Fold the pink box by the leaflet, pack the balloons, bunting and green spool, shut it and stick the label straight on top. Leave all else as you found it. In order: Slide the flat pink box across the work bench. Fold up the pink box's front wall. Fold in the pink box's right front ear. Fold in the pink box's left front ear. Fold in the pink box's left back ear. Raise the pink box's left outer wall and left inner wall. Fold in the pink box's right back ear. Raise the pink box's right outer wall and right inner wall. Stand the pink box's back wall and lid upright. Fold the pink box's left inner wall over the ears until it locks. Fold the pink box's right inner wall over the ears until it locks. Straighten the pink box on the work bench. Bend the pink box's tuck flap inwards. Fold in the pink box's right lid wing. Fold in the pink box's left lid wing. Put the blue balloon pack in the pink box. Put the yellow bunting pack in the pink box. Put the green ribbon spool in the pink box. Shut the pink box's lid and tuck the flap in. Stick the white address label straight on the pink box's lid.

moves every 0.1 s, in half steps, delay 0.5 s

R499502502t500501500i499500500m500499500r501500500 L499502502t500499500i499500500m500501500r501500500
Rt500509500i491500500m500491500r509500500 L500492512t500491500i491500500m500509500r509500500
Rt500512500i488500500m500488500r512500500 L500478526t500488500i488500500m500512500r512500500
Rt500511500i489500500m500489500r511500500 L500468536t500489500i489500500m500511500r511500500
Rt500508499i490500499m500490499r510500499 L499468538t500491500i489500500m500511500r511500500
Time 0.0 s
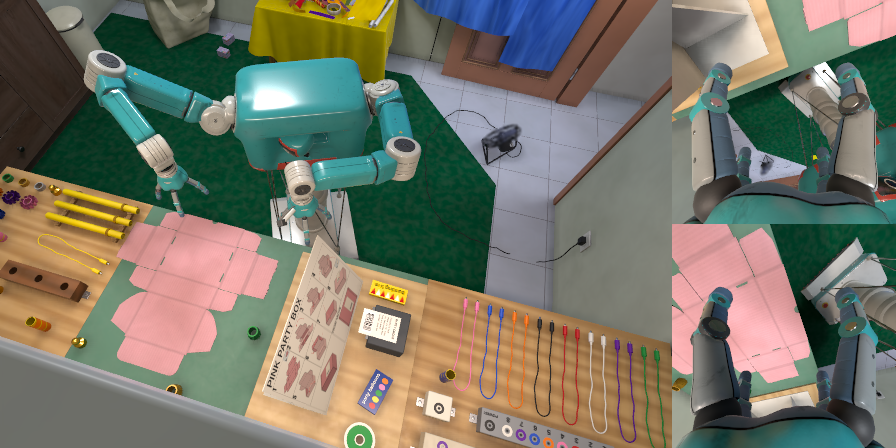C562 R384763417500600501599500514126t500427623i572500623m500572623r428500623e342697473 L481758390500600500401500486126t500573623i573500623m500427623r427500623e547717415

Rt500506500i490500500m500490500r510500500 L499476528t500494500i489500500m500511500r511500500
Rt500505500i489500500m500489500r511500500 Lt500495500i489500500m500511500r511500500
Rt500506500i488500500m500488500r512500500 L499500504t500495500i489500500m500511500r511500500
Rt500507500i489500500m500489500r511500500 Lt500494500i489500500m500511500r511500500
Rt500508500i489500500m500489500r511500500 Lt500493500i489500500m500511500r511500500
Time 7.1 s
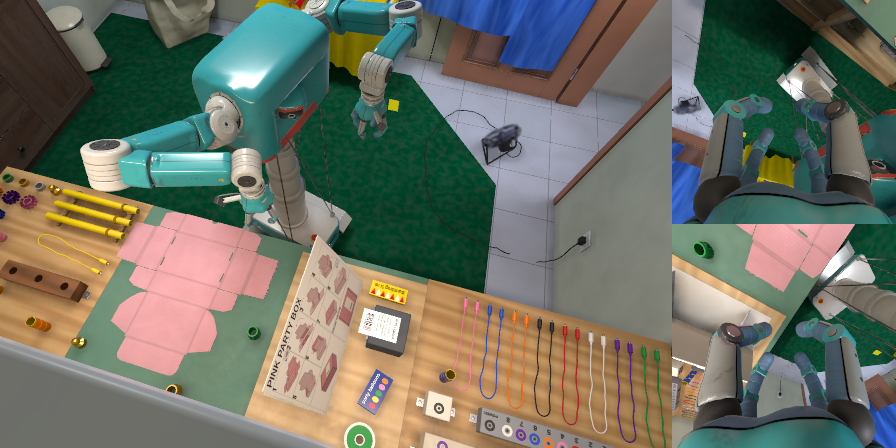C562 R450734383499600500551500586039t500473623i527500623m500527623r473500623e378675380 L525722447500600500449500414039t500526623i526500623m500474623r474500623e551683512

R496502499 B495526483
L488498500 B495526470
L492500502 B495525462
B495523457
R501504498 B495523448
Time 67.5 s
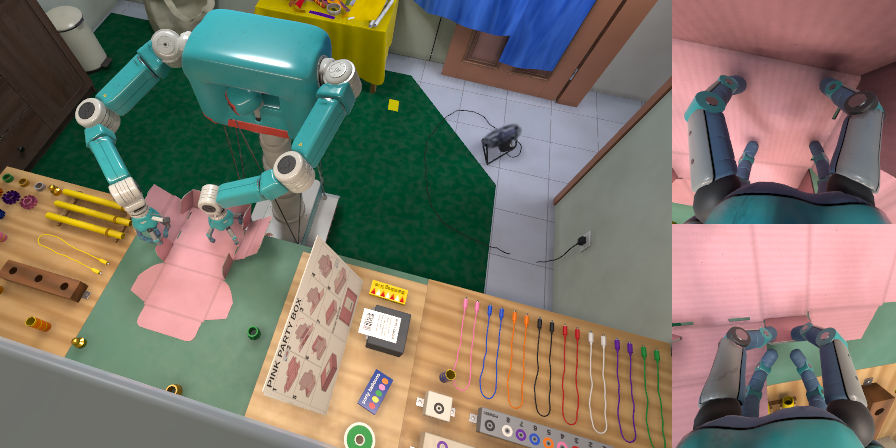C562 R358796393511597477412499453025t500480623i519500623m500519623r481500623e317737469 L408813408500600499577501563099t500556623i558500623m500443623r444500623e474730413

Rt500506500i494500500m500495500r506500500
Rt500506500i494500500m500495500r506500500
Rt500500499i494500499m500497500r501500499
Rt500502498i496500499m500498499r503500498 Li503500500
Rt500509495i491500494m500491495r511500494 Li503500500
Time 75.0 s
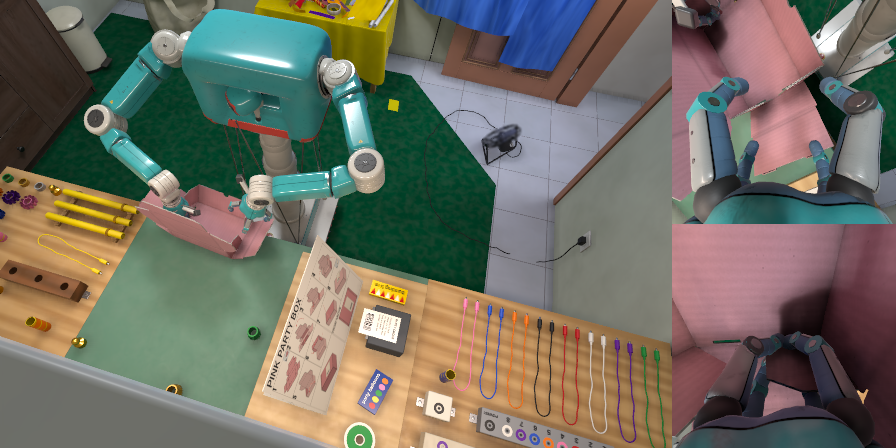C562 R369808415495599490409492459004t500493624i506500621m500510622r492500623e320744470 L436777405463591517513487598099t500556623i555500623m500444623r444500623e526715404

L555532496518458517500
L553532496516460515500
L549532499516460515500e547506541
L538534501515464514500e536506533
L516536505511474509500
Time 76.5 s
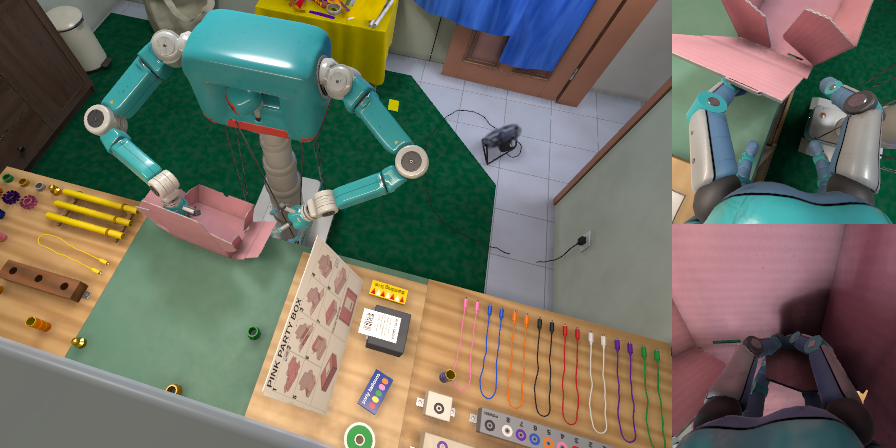C562 R369808415495599490409492459004t500493624i506500621m500510622r492500623e320744470 L458802406428570497448449568099t500556623i555500623m500444623r444500623e559733424

Ri470499475r532499472 L454476527498490506500
Ri470499475r532499472 L454474527498490506500
L454476527499490504500
L452478526499488504500
L450486525499488504500
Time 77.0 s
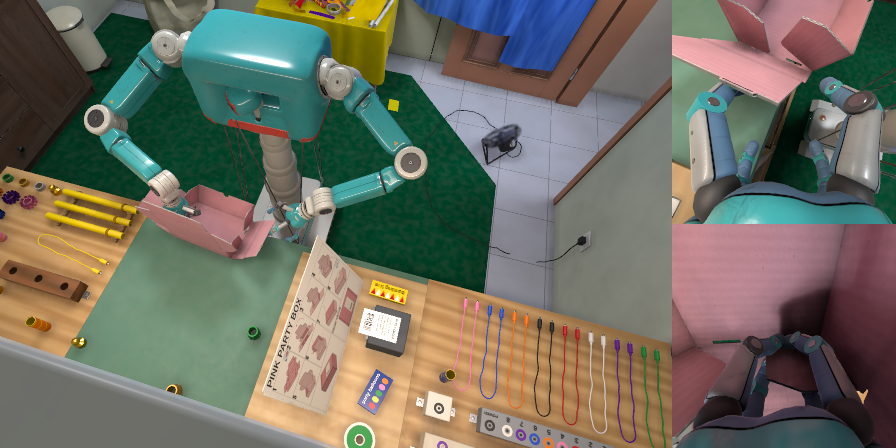C562 R369808415495599490409491459003t500493624i506500621m500510622r493500623e320744470 L455800408427569495447448567099t500556623i555500623m500444623r444500623e559735425

L447494525501488503500
L446498524501488503500
L446500520499490502500
L451506513498496503500i501500500
L453508505497500505500e460524500
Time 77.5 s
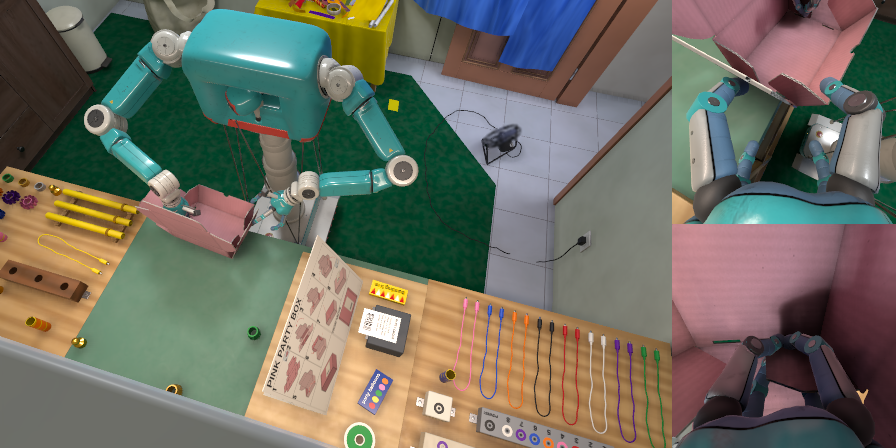C562 R369808415495599490409491459003t500493624i506500621m500510622r493500623e320744470 L442793415425565487443446562099t500556623i555500623m500444623r444500623e554749428

L461510491497502501500e462506485
L468508476499502494500e461492472
L471508467502500487500r501500500e458480463
L474506466506500480500i499500500r502500500e452472457
L477506473509500472500e444468454
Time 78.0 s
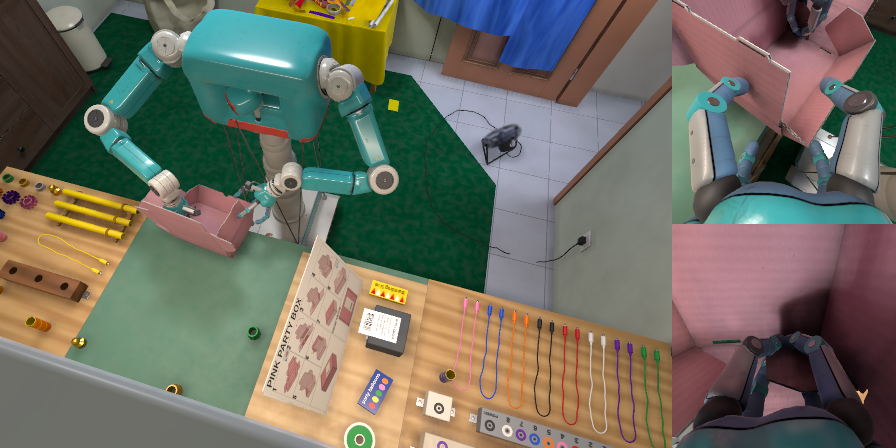C562 R369808415495599490409491459003t500493624i506500621m500510622r493500623e320744470 L428793419424563480440445558099t500556623i556500623m500444623r444500623e541764431

L479508481509498468500i498500500r503500500e438468457
L482508488512494467500
L484510492514492468500m500501500r503500500
L486510496514490468500
L488512497514490468500r503500500
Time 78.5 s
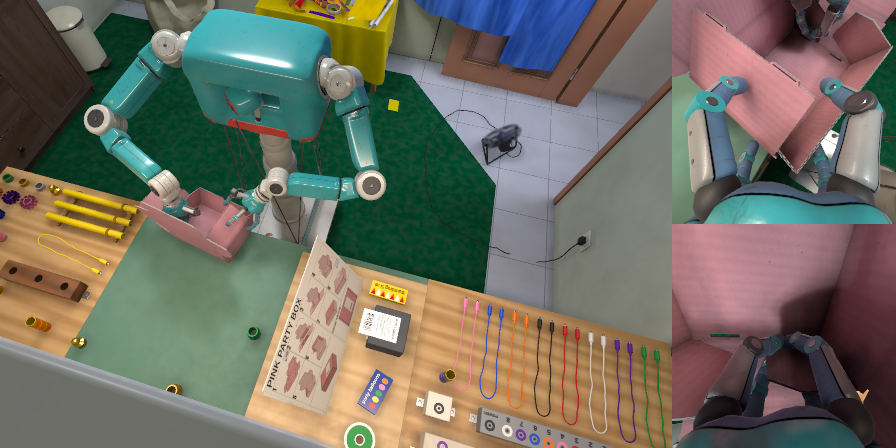C562 R369808415495599490409491459003t500493624i506500621m500510622r493500623e320744470 L420794412431570481434451557099t500556623i557500623m500444623r443500623e530761424

L488514497514488468500i498500501m500503500
R502512504i470499474r532499471 L489516498515486469500m500504500
L491520499517484470500r502500501
L493524500517482470500m500507501r500500501
L496526502517478470500i499500502m500509501r499500500
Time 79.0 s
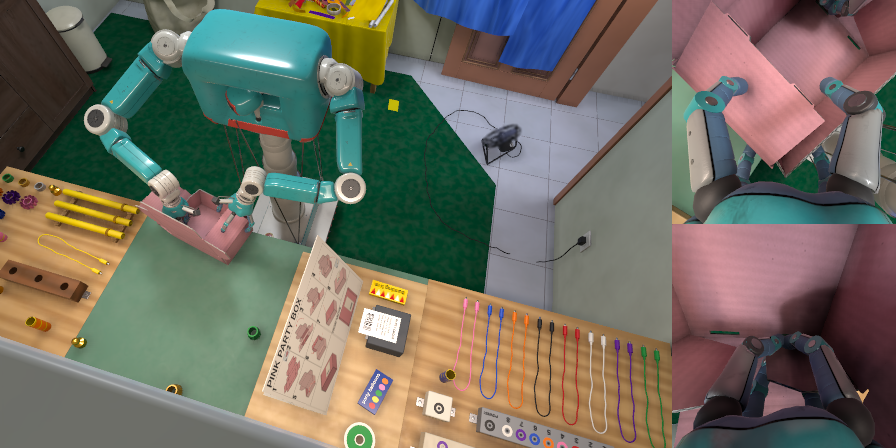C562 R369808415495599490409491459003t500493624i506500621m500510622r493500622e320744470 L417796410455588486418466547101t500556623i556500622m500442623r444500623e514755415

L499532502517478470500m500511501
L503542502518476469500i500500503m500514502r499500500
L508550503520476470500m500517502r499500500
L511552502521482475500m500521502
L515550503520488484500m500524502
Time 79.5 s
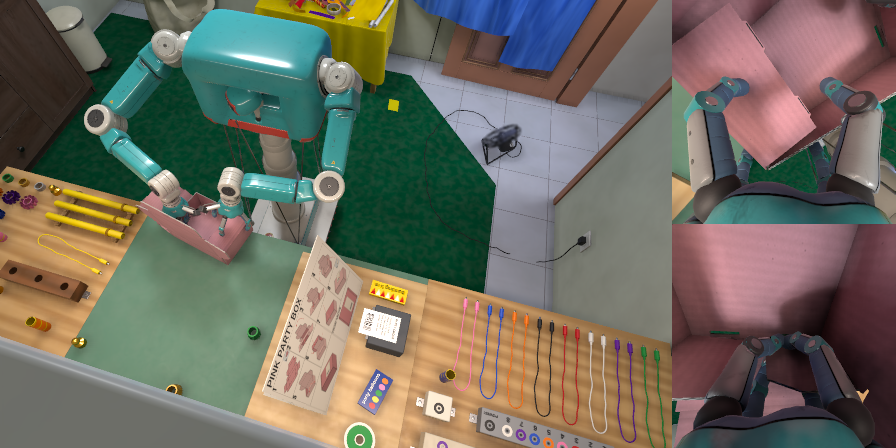C562 R369808415495599490409491459003t500493624i506500621m500510622r493500622e320744470 L414797409480598491407484532105t500556623i554500622m500438622r446500623e498750413

R499504497500500500500 L499504497502500501500i501500507m500526502r499500500
Lm500528502
Lm500528501
Li502500502m500528500
Lm500530500
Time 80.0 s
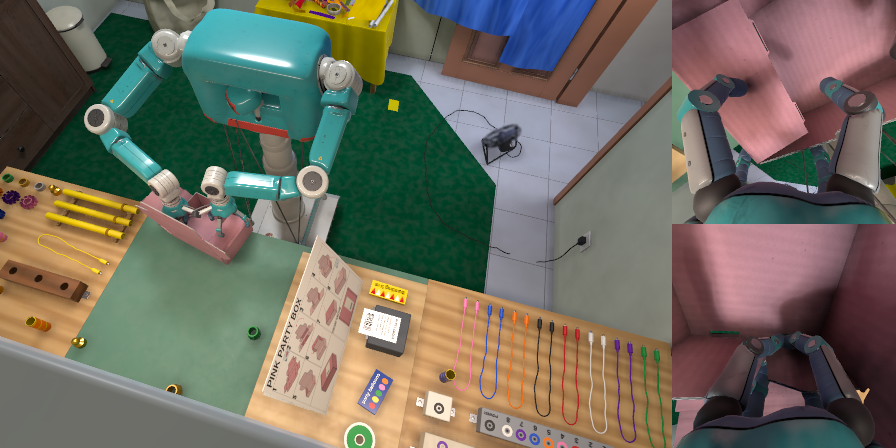C562 R369808415495599489409491459003t500493624i506500621m500510622r493500622e320744470 L412798409497599490402499519111t500556623i555500619m500432621r445500623e486746414

L501514498511494495500t500499500i503500500m500518502r501500500
R508512505503498495500 L503522499520488487500i502500499m500508502
R512516508504498493500 L506532502532484480500i502500498m500505501
R511516509506498494500 L509534501530486484500t500501500m500507502r502500500
L512536500t500494500i491500502m500519503r512500500
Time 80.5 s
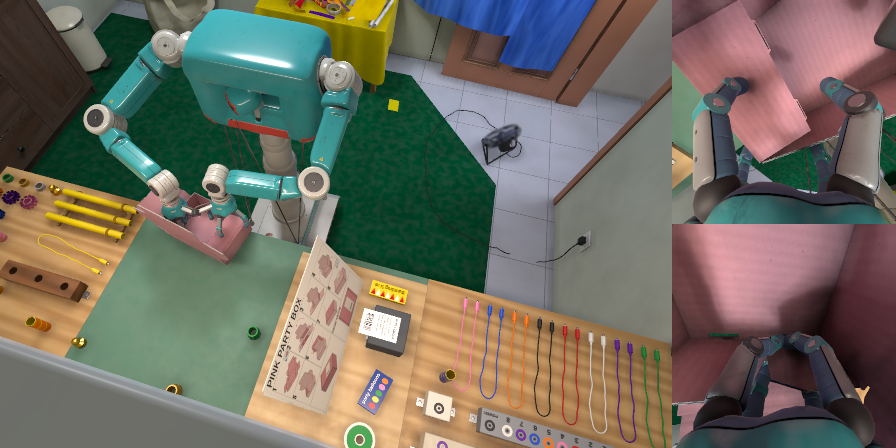C562 R368808414494599489409490460003t500493623i506500621m500510623r493500622e320743470 L412796409494599487402497522107t500556623i556500625m500435622r444500623e487746413

R512514508 Lt500486500i481500503m500530503r521500499
Lt500484500i477500503m500534503r523500499
Rt500524482i469499473r532499471 Lt500505500i499500503m500514502r494500500
L514534500509496494500i498500504m500516502r491500500
L517532499501502496500m500518501r490500499
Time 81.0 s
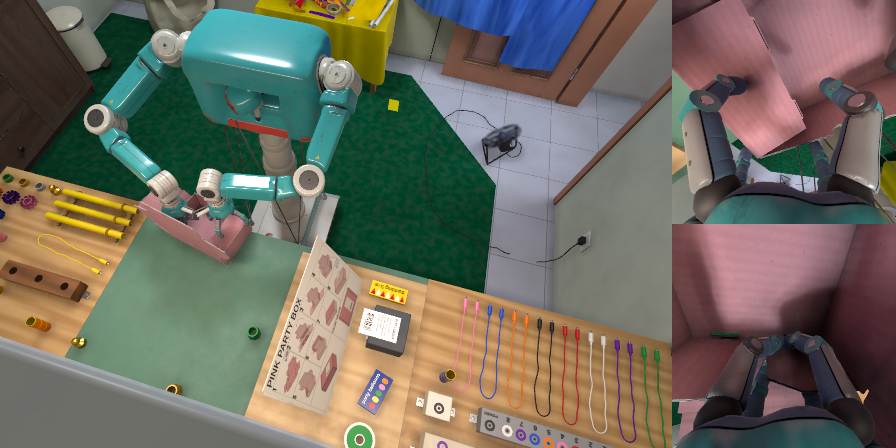C562 R368808414495599490409491460003t500493624i506500621m500510623r493500622e320744470 L412797409500600497401501516112t500556623i557500620m500431621r445500623e484745414

L519530496496506495500m500520501r494500499
R510514507 L517526492493508496500i497500504m500521501r499500499
L513520492492510497500m500522502r502500500
L513516492489512498500i497500503m500521502
L513512492487512498500i497500502m500521501e511504498
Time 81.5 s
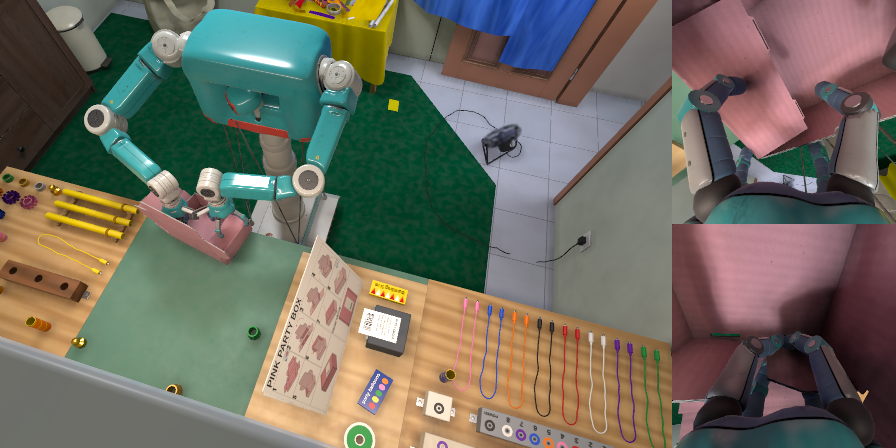C562 R368808414495599490409491460003t500493624i506500621m500510623r493500622e320744470 L412797409501600493402502519107t500553624i557500621m500433621r446500624e484744414

L511510490488512500500m500519501
L509506494492510504500m500517501
L507502493498506513500i498500500m500514501
L506500494504504519500
L506500494507504522500i498500499m500510501
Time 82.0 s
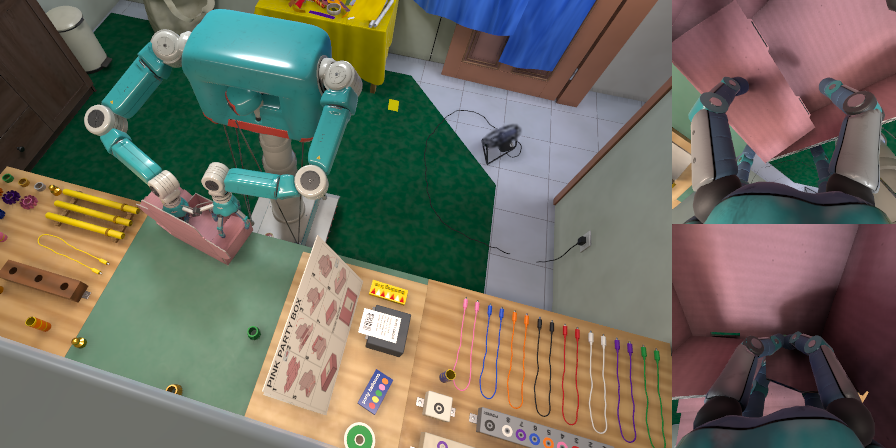C562 R369809415495599490409491460003t500493624i506500621m500510622r493500622e320744470 L415799409501598479405508530099t500555623i556500624m500443622r444500623e486744413

L506500494509504523500i499500499m500508501
L506500494508502524500m500506501
L505502496504502524500m500503500
L504506498496502521500i500500499m500502500
L501506498496500514500m500499500
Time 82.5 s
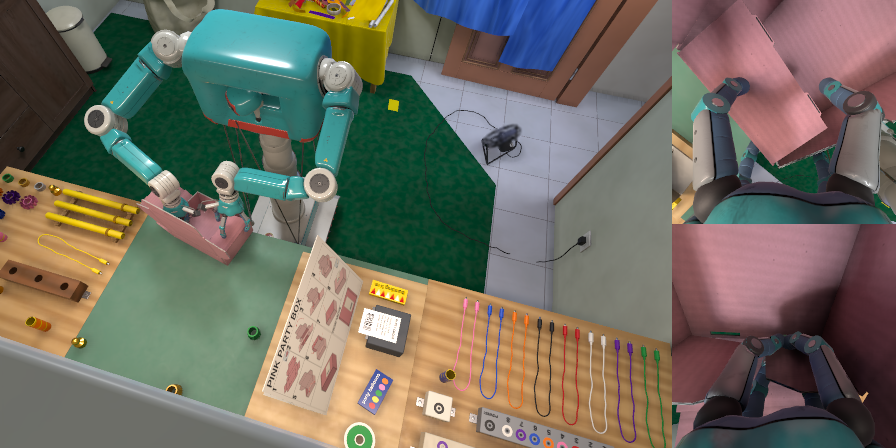C562 R369809415495599490409492460003t500493624i506500621m500510622r493500622e320744470 L417798407490596474407500537091t500555623i555500625m500451623r444500623e493745412

L501506498m500499500
Lm500497500r503500501
Lm500497500r504500501
Lm500496500
L505506496500508500500m500495500r505500501
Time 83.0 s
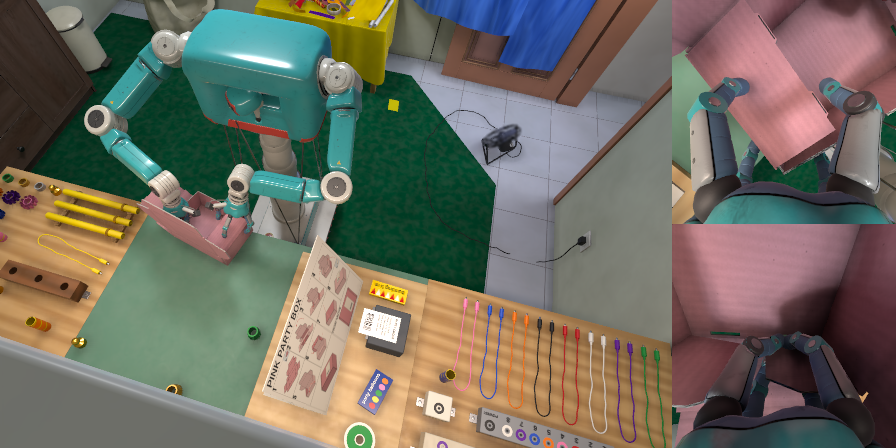C562 R369809415495599490409492460003t500493624i506500621m500510622r493500622e320744470 L417798406470592475410481539090t500555623i555500623m500452624r442500623e504749412

L509506494500518500500
L512506493502522501500i499500501m500497499
L511504495502522501500r504500500
L511504495502522501500
L509504494500522500500
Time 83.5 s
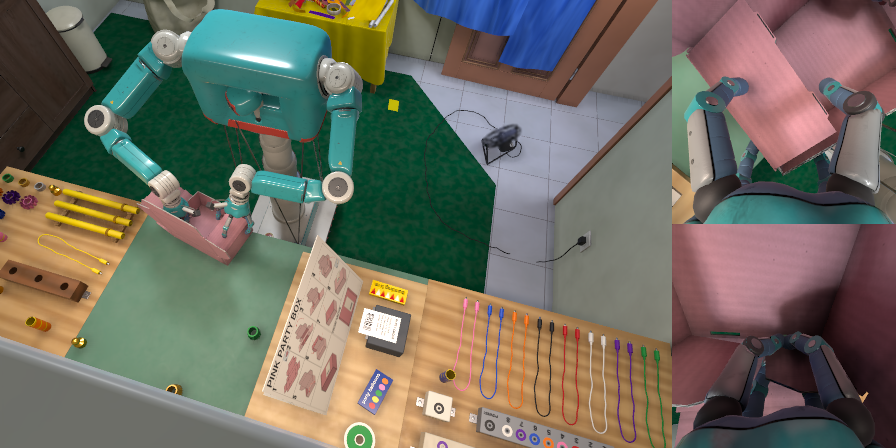C562 R369809415495599490409492460003t500493624i506500621m500510622r493500622e320744470 L417798406469592475410480539094t500555623i555500623m500448624r443500623e505749412

L509504494499518502500r501500500
L508504496499514502500i497500501
R502512504502498497500 L507506497499508502500
L505508496496504502500i497500500r500500499
L504508498494502501500i496500500
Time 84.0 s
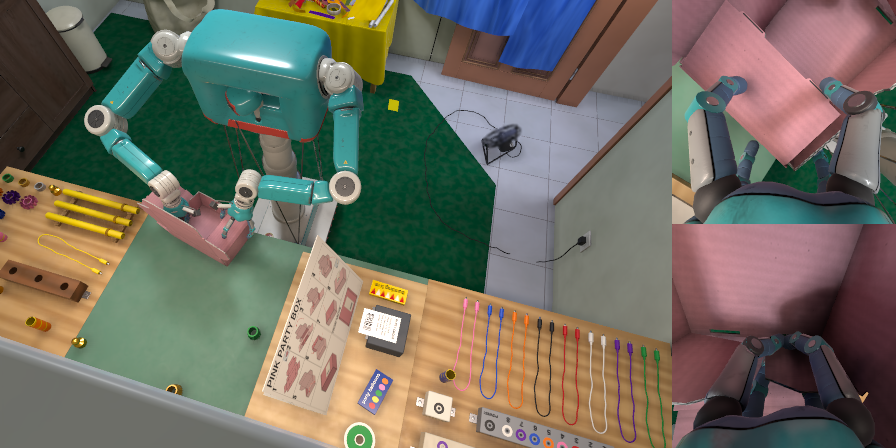C562 R369809415495599490409492460003t500493624i506500621m500510622r493500622e320744470 L420798405464591482420479556098t500556623i557500623m500445623r446500623e511747411

L504506498496500502500
hold
Rt500524483i469499472m500469477r533499471
L501504498498500499500t500498499r500500501
hold
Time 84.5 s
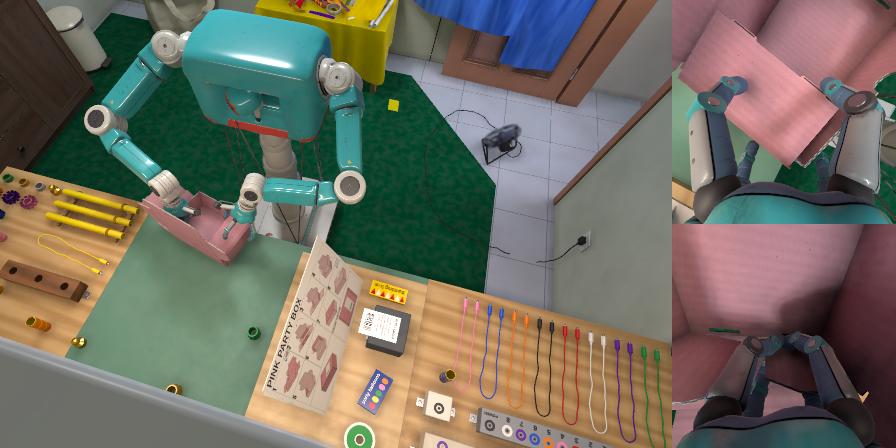C562 R369809415496599490409492459003t500493624i506500621m500510622r493500622e320744470 L421799404461590483425480563099t500556623i557500623m500444623r445500623e514746410

hold
L493504503501490498500
L484504506502482497500
L480504506501478496500t500500501
L479504503500478493500
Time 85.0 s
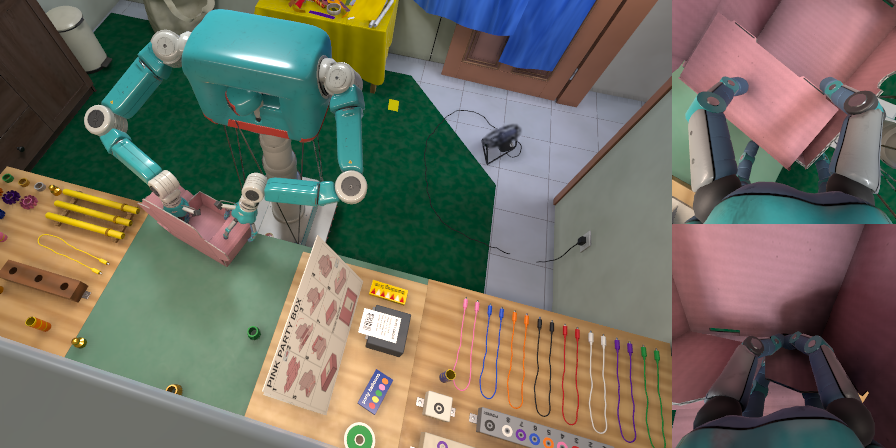C562 R369809415496599490409492459003t500493624i506500621m500510622r493500622e320744470 L422799403460590481426480564098t500556623i556500623m500444623r444500623e515747411

L482506502498484489500t500501501
L486510500497490483500
L488514500497490479500r503500501
L491516499500490478500
L494518498503490478500
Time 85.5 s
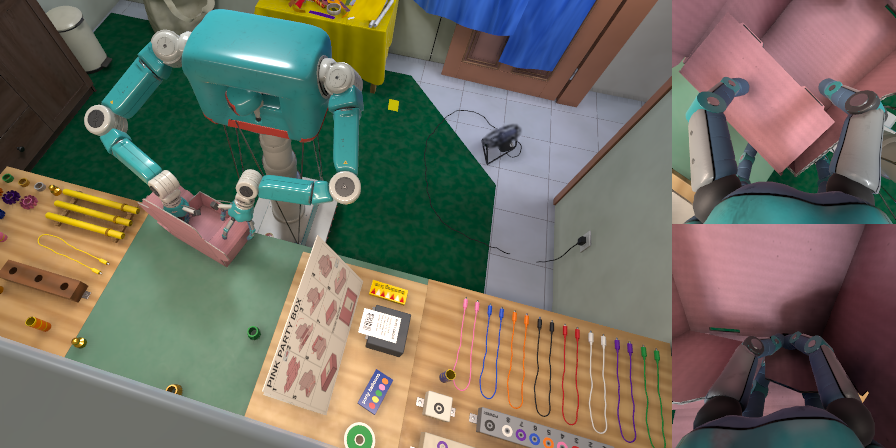C562 R369809415496599490409492459003t500493624i506500621m500510622r493500622e320744470 L419799404465591476417482554097t500555623i555500623m500444623r444500623e511748411

L495522497503490478500i498500501r503500500
L498524496504490476500
L501524496505492477500i497500502r503500500
L498514496504496486500
L501508498
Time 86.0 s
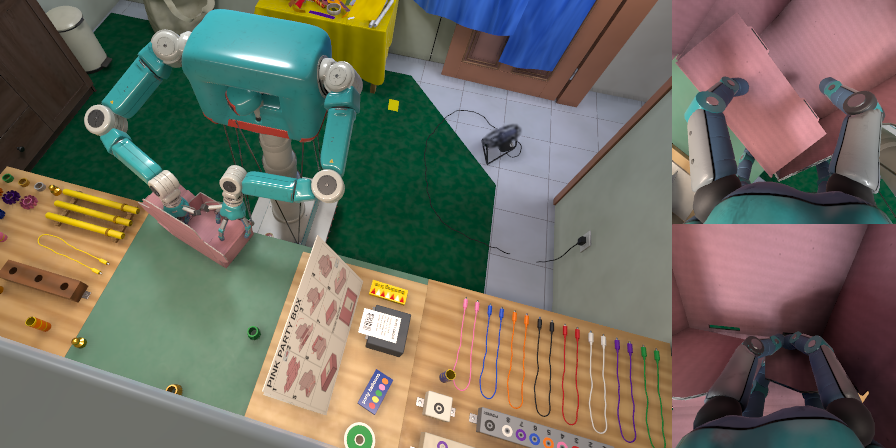C562 R369809415496599490409492459003t500493624i506500621m500510622r493500622e320744470 L416800404482594471411497545098t500556623i556500622m500444623r444500624e498747411

Li497500501
hold
hold
L501506498507496497500
L501508496514488497500i496500500m500501501
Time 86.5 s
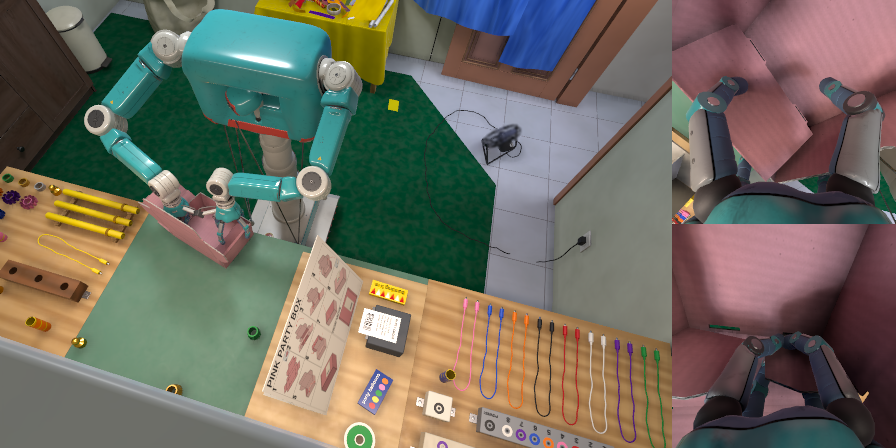C562 R369809415496599490409492459003t500493624i506500621m500510622r493500622e320744470 L416804404500596471409512539099t500556623i556500623m500444623r444500623e488745413

L501510496518484498500
L501512496518484498500m500501500
L501512496518484498500r503500500
L501512496518484498500
Ri469499471r533499470 L503512495517482497500
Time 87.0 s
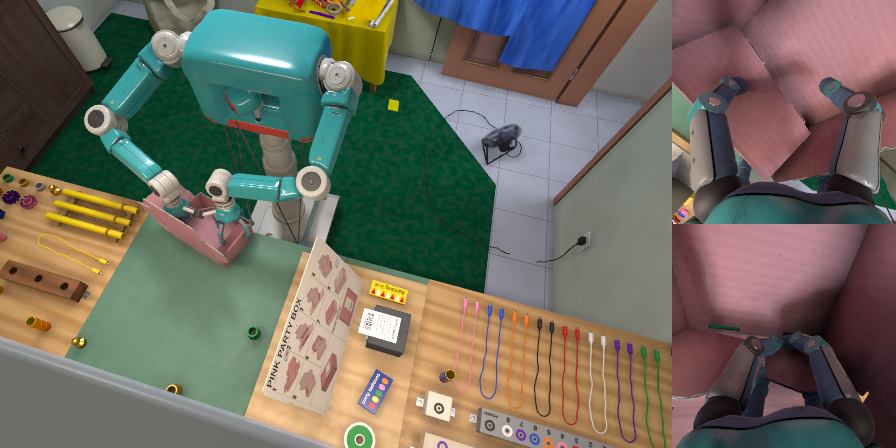C562 R369809415496599490409492459003t500493624i506500621m500510622r493500622e320744470 L416804403501597474408511538099t500556623i556500624m500444623r445500623e487745413

Ri469499471r533499470 L505512496514480497500i498500501
Ri469499471r533499470 L508510496508476496500m500503501r505500500
Ri469499471r533499470 L509510497503472495500r506500500
Ri468499471r533499470 L512508496500470493500
Ri468499471r533499470 L513506494497468491500i498500501m500505501r509500501e492508509
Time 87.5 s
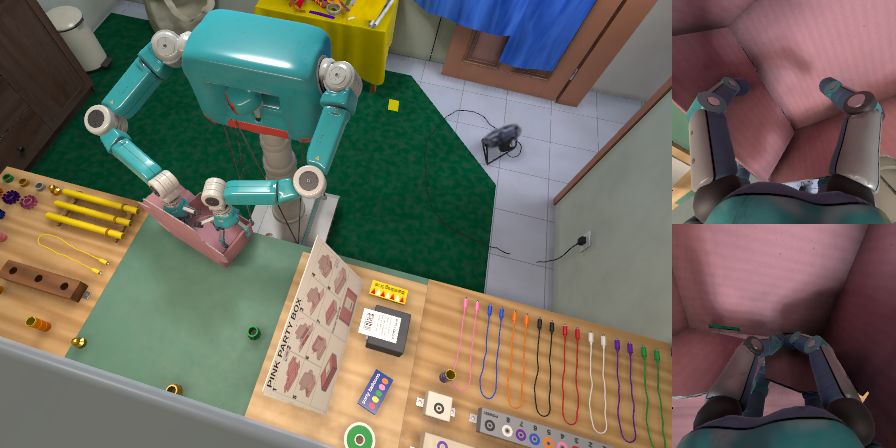C562 R369809415496599490409492459003t500493624i506500621m500510622r493500622e320744470 L415805403506599489404508527099t500556623i555500623m500443623r443500623e484746414

Rt500523483i468499471r533499470 L513506492497470491500m500506501r510500502
Lm500507501r512500503
Li502500500r514500503
Ri468499471m500471478r533499470 Li503500500m500507501r516500503
Ri468499471r533499470 Li504500500m500508501r517500504
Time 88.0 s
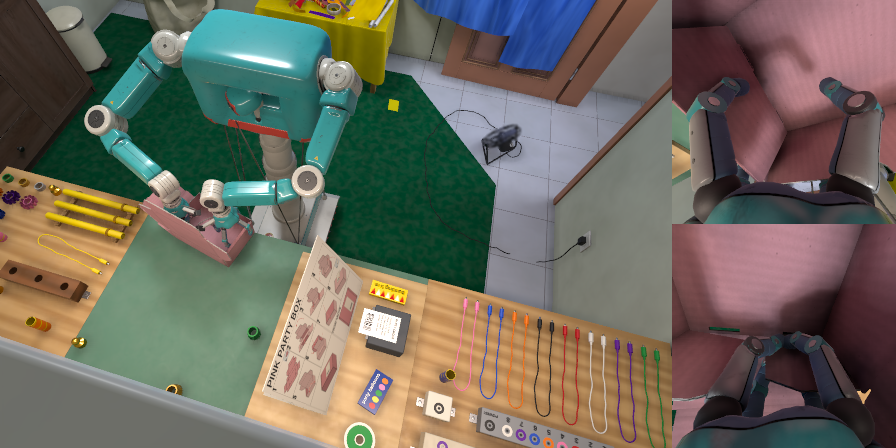C562 R370809414496599489409492458002t500493624i506500621m500509622r493500623e320744470 L416805404509599492401510513101t500556623i554500623m500441623r439500621e483746415

Ri468499471r533499470 L509506487501484496500i505500500r518500504
Ri468499471r533499470 L508504488502492497500i505500500m500508501r519500504
Ri468499471r533499470 L505504489503496495500i506500500m500509501r519500503
Ri468499471r533499470 L503502492503500495500r519500503
Ri468499471r533499470 L499500497504502498500r518500502
Ri468498471r533498470 L498500499506506499500i504500500
R499512509i468498471r533498470 L497500501506508499500m500509501
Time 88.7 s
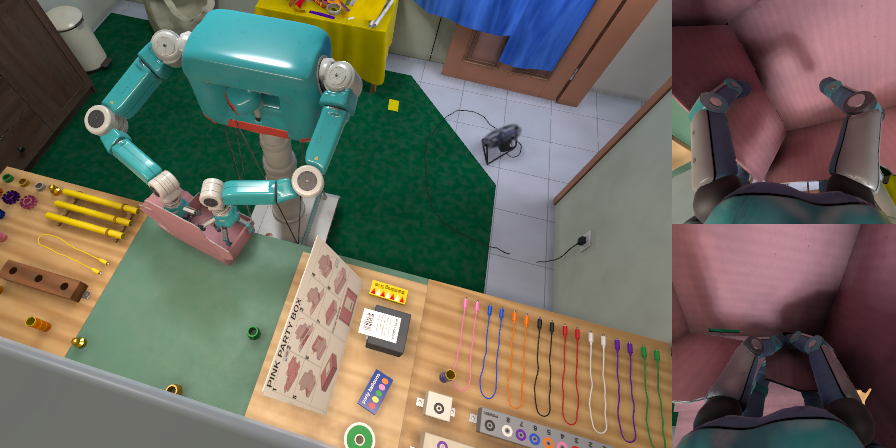C562 R370809414497599489410492458002t500493624i506500622m500509622r493500623e320744470 L417805404510599491401511511100t500556623i552500623m500442623r439500622e483747416

Ri468498471r533498470 L494498501504510501500r513500500
Ri468498471r533498470 L494498501503508499500m500510500r511500499
Ri468498471r533498470 Li501500499r508500499
Ri468498471r533498470 Lm500511500r506500499
Ri468498471r533498470 Li499500500r504500499
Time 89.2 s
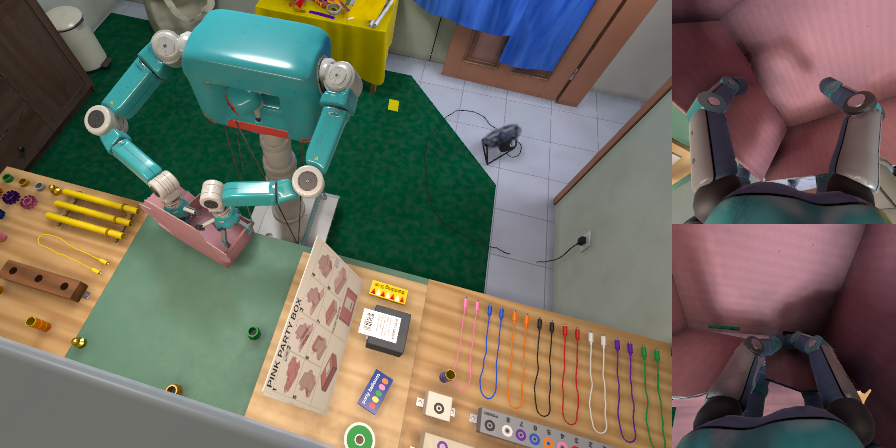C562 R370809414496599489410492458002t500493624i506500622m500509622r493500623e320744470 L417805404509599494403510521100t500556623i556500623m500443623r447500624e483746415

Ri468498471r533498470 Li499500500r503500499
Rt500523484i468498471r533498470 L498502499501496503500m500511501r502500499
Ri468498471r533498470 L503504492499490502500i498500500m500511501r501500499
Ri468498471r533498470 L504504491497484501500r501500500
Ri468498471r533498470 L504502493497482501500r501500500
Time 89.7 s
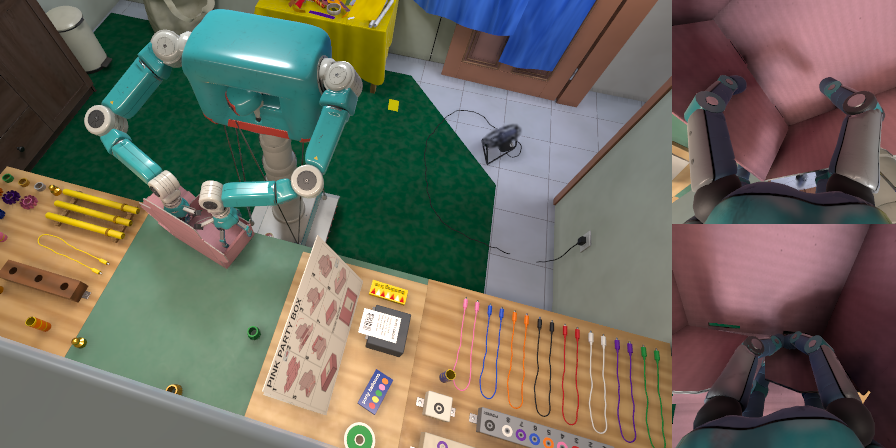C562 R370809415496599490409492459002t500493624i506500621m500509622r493500623e320744470 L416805404510599495404511527099t500556623i558500623m500443623r451500624e483745415

Ri468498471r533498470 L506502499497482501500m500509500r501500500
Ri468498470r533498469 L504502501497482498500
Ri468498470r533498469 L504502501495480497500m500506500
Ri468498470r533498469 L506500502493480496500m500504500
Ri468498470r533498469 L507500500495484497500
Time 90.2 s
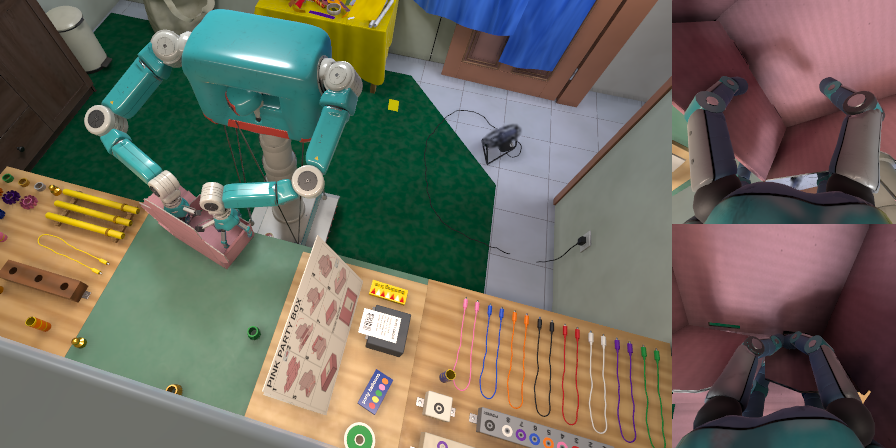C562 R370809415496599490409492459002t500493624i506500621m500509622r493500623e320744470 L417805402509599495403510521097t500556623i556500623m500446623r447500623e483746415

Ri468498470r533498469 Li503500500m500503500
Ri468498470r533498469 L504502493i504500500m500502500r507500501
Ri468498470r533498469 Li505500500m500501500r508500501
Ri468498470r534498469
Ri468498470r534498469 L505502496496486499500i505500500m500500501r509500502
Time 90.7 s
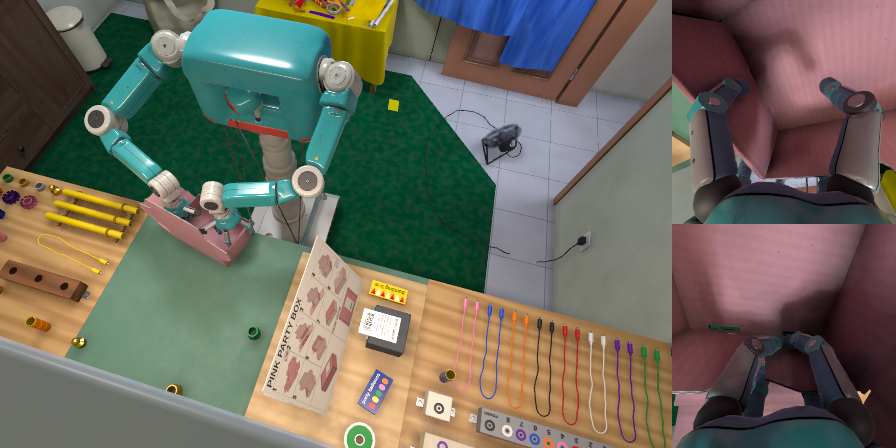C562 R370809415497599490409492458002t500493624i506500621m500509622r493500623e320744470 L418805403512599493401512506094t500556623i553500623m500449623r442500622e483746415

Ri468498470r534498469 L504502501495480497500i506500500r510500502
Ri468498470r534498469 L506504502495478497500i506500499m500499500
Ri468498470r534498469 L507510500r511500502
Ri468498470r534498469 L508516498i507500498r511500501
Ri468498470r534498469 L508522498m500501500r512500501
Ri467498470r534498469 L508522498
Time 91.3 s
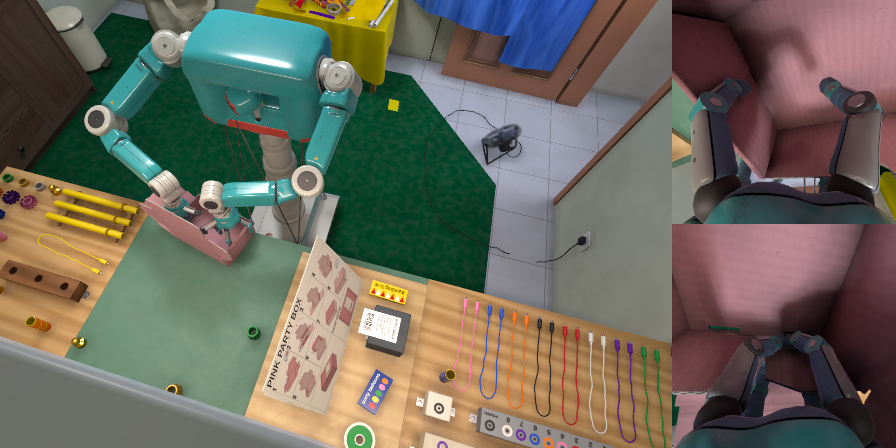C562 R370809414497599490410493458002t500493624i506500622m500509622r493500623e320744470 L418805403513599493401513504095t500556623i553500624m500447623r441500622e483746416

Ri467498470r534498469 L509520497
Ri467498470m500471479r534498469
Ri467498470r534498469
Ri467498470r534498469 Li503500500m500504501r511500501
Ri467498470r534498469 L509518497502496501500i502500500m500505501
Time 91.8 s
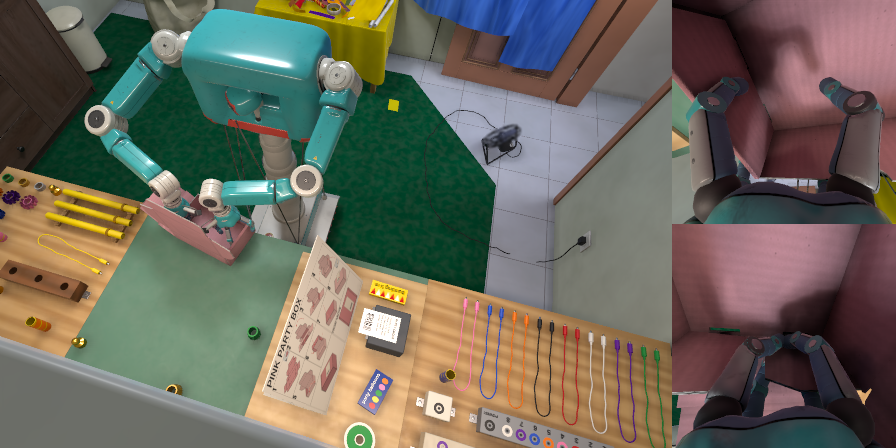C562 R370809414497599489410493458002t500493624i506500622m500509622r493500623e320744470 L418806405515599492401515498099t500556623i556500623m500444623r443500623e482747416

Ri467498470r534498469 L509520497503504502500
Ri467498470r534497469 L509516497505512503500m500505501
Ri467497470r534497469 L507506497505518503500i501500500m500505501
Ri467497470r534497469 L506500499507522504500i499500500r505500500
Ri467497470r534497469 L503496499507526504500m500501500r501500500e515502495
Ri467497470r534497469 L502496501505520503500i497500501m500498500r498500500
Ri467497470r534497469 Lr493500500
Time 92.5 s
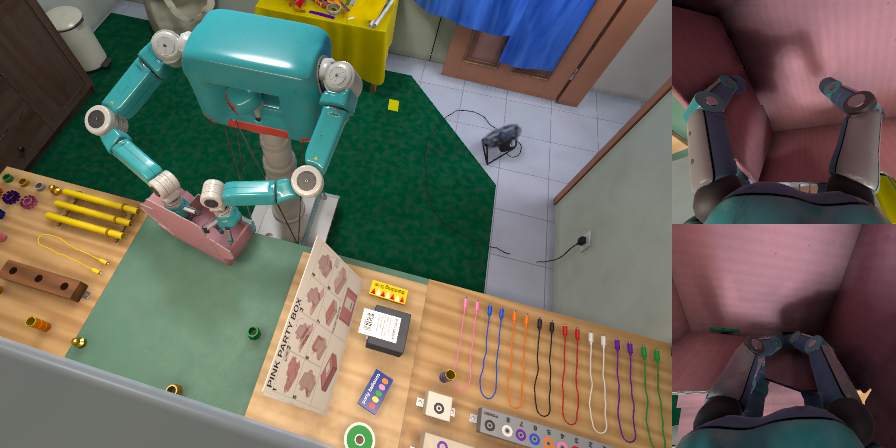C562 R370809415497599489410493458002t500493624i506500622m500509623r493500623e320744470 L419807405514599492401514501099t500556623i558500623m500444623r447500623e483748416

Ri467497470r534497469 Li498500500m500497499r492500499
Ri467497470r534497469
Ri467497470r534497469
Ri467497470r534497469 Lm500499500r498500500
Ri467497470r534497469
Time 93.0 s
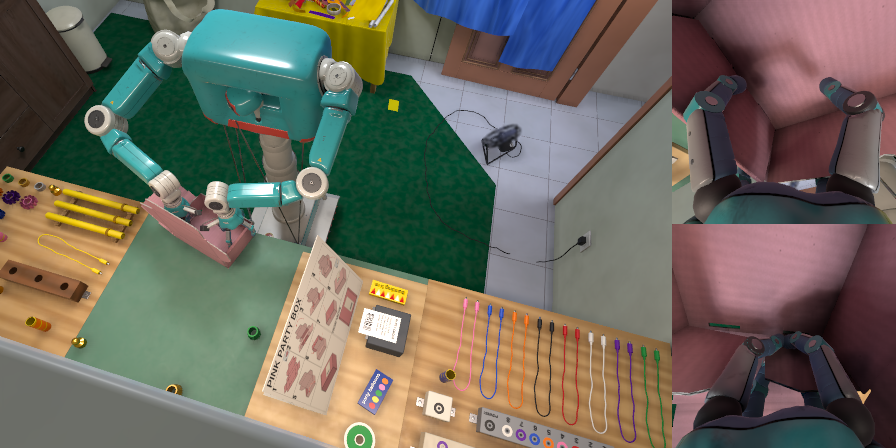C562 R370809415497599490409493458002t500493624i506500622m500509623r493500623e320744470 L420807405509599495403510522095t500556623i558500623m500447624r453500624e486748415

Ri467497470r534497469
Ri467497470r534497469
Ri467497470m500472479r534497469
Ri467497470r534497469
Ri467497469r534497468
Ri467497469r534497468 L501496503
Ri467497469r534497468 L503476502
Ri467497469r534497468 L506454499
Ri467497469r534497468 L504440498
Ri467497469r534497468 L501438498502504501500t500495500i494500500m500505500r505500500
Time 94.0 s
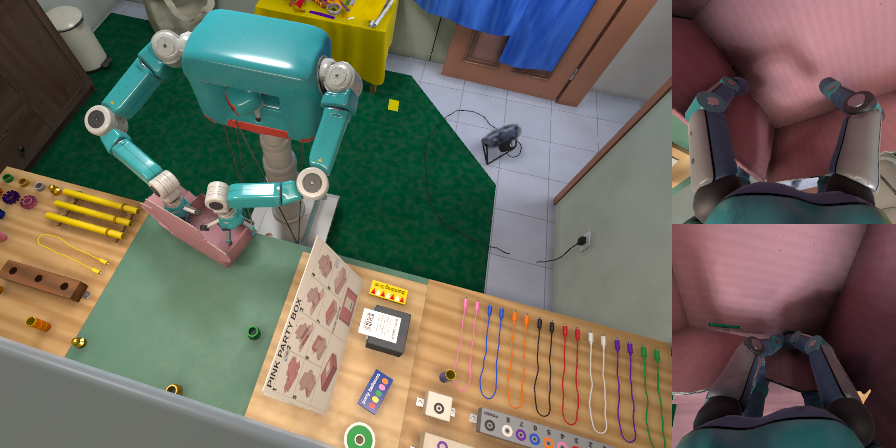C562 R370809415497599490409493458002t500493624i506500622m500509623r493500623e320744470 L420807405509599495403510522098t500556623i556500623m500444623r444500623e486748415

Ri467497469r534497468 L499458494502518501500
Ri467497469r534497468 L500482488502530501500m500505500
Ri467497469r534497468 L500496486503538502500t500498500i494500500m500505500r505500500
Ri467497469r534497468 L501500484503542502500i495500500m500505500r505500500
Ri467497469m500472480r534497468 L502500482503542502500t500498500i495500500m500505500r505500500
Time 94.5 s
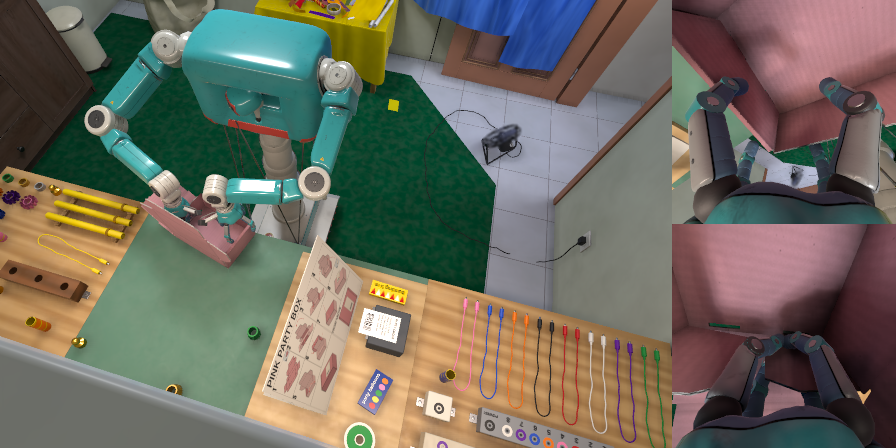C562 R370809415497599490409493458002t500493624i506500622m500509623r493500623e320744470 L421796405509599495403510523098t500556623i555500623m500444623r444500623e488744413

Ri467497469r534497468 L501500484503542502500t500497500i495500500m500505500r505500500
Ri467497469r534497468 L501502484503542502500t500497500i495500500m500505500r505500500
Ri467497469r534497468 L499502483503542502500t500497500i495500500m500505500r505500500
Ri467497469r534497468 L499500483503542502500t500496500i495500500m500505500r505500500
Ri467497469r534497468 L499500483503542502500t500496500i495500500m500505500r505500500e501496498
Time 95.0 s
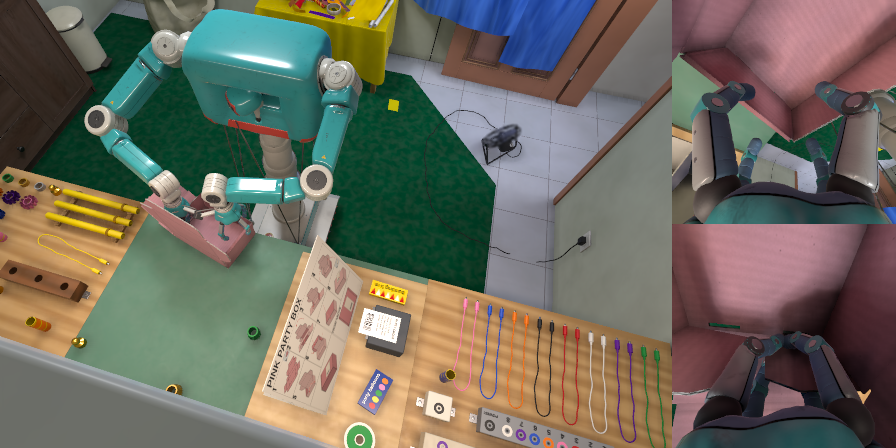C562 R370809415497599490409493458002t500493624i506500622m500509623r493500623e320744470 L421792401506600495415507552086t500551623i547500623m500452623r452500623e489739410

Ri467497469r534497468 L501500484503542502500t500496500i495500500m500505500r505500500
Ri467497469r534497468 L500502486503542502500t500495500i495500500m500505500r505500500
Ri467497469r534497468 L499502483503542502500t500495500i495500500m500505500r505500500
Ri467497469r534497468 L500502486503538502500t500495500i495500500m500505500r505500500
Ri467497469r534497468 L501500491502524501500t500495500i495500500m500505500r505500500
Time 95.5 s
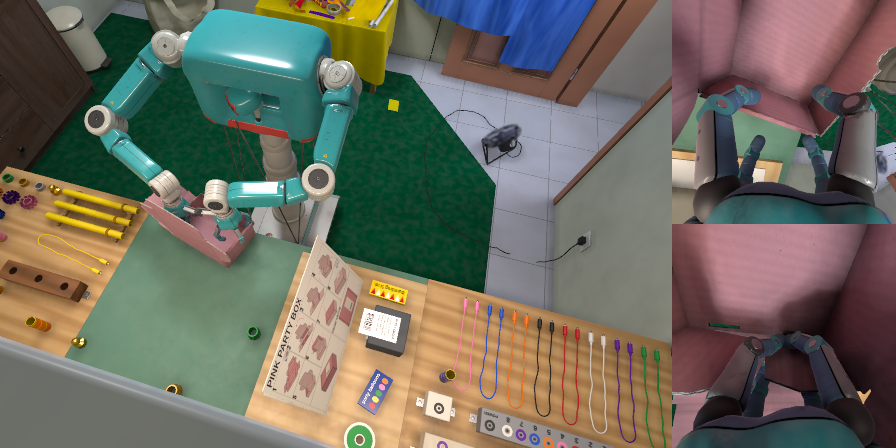C562 R370809415497599490409493458002t500493624i506500622m500509623r493500623e320744470 L421791396502600497441504581074t500546623i541500623m500458623r458500623e491736408

Ri467497469r534497468 Lt500495500i495500500m500505500r505500500
Ri467497469r534497468 L499502502t500494500i495500500m500505500r505500500
Ri467497469r534497468 Lt500494500i495500500m500505500r505500500
Ri467497469r534497468 L499504502t500494500i495500500m500505500r505500500
Ri467497469r534497468 Lt500494500i495500500m500505500r505500500
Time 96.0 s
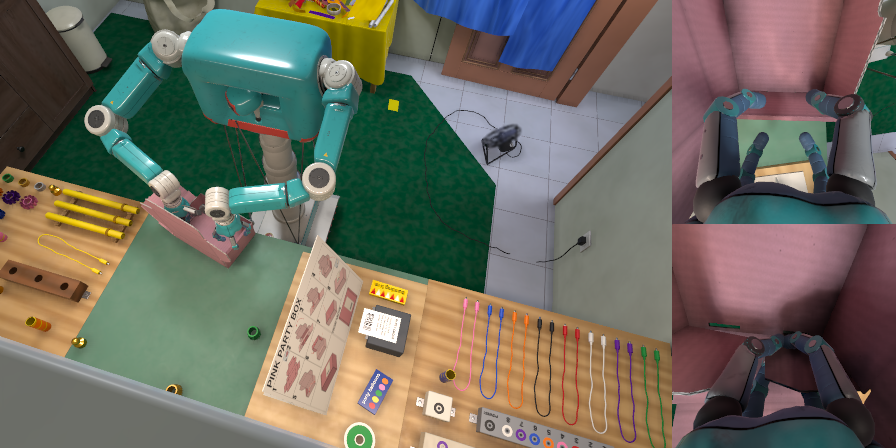C562 R370809415497599490409493458002t500493624i506500622m500509623r493500623e320744470 L421791392500600500474500597061t500539623i534500623m500465623r465500623e491734408

Ri467497469m500473480r534497468 Lt500494500i495500500m500505500r505500500
Rt500522484i467497469r534497468 Lt500494500i495500500m500505500r505500500
Ri467497469r534497468 Lt500494500i495500500m500505500r505500500
Ri467497469r534497468 Lt500494500i495500500m500505500r505500500
Ri467497469m500473481r534497468 L500504500t500494500i495500500m500505500r505500500
